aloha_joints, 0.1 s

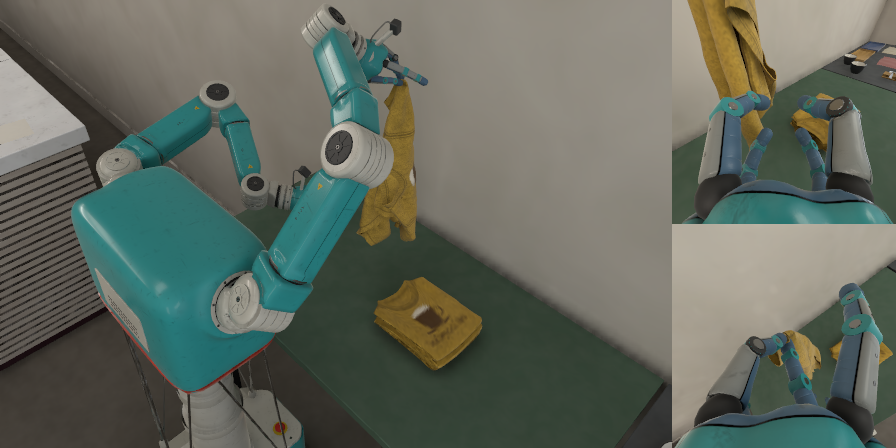R joints 140 43 -89 72 -92 95 49, 536 -134 1364, 72 -27 -64, -69 -18 -70, 0, tips 0 -5 124, 75 0 122, 0 3 127, -75 0 122. L joints 98 33 -91 129 1 -66 -119, 413 -93 1055, 68 -71 -19, -42 -58 70, 44, tips 0 29 123, 29 0 123, 0 -29 123, -29 0 123. Torso joints 405. Base. Camera -302 -843 1929, 50 55 -67, 73 -68 -1
[1.709, 0.576, -1.589, 2.251, 0.023, -1.159, -2.077, 0.35, 0.000, 0.029, 0.123, 0.029, 0.000, 0.123, 0.000, -0.029, 0.123, -0.029, 0.000, 0.123, 2.449, 0.742, -1.554, 1.253, -1.605, 1.662, 0.851, 0.00, 0.000, -0.005, 0.124, 0.075, 0.000, 0.122, 0.000, 0.003, 0.127, -0.075, 0.000, 0.122, 0.405, 0.000, 0.000, 0.000]

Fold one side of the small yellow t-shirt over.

[1.716, 0.477, -1.578, 2.206, 0.067, -1.303, -2.072, 0.36, 0.000, 0.029, 0.123, 0.029, 0.000, 0.123, 0.000, -0.030, 0.123, -0.030, 0.000, 0.123, 2.449, 0.744, -1.553, 1.254, -1.605, 1.661, 0.852, 0.00, 0.000, 0.022, 0.103, 0.076, 0.000, 0.122, 0.000, -0.039, 0.090, -0.076, 0.000, 0.122, 0.405, 0.000, 0.000, 0.000]
